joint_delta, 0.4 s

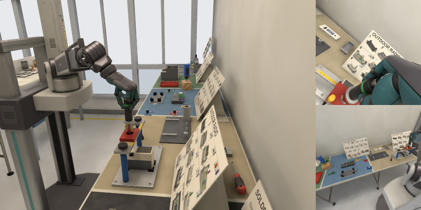R joints 49 103 96 26 -78 -48, 529 -410 283, -2 -1 -100, 100 -1 -2, 21, tips 15 27 122, 24 63 123, 6 63 123, -8 29 64, -17 31 56. Torso joints 678. Base. Camera 767 -1233 587, -14 93 -34, 99 14 -3

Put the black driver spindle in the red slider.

R501491498501508495485t504525490i498488497m500490496r500500499l501500501 B500500500
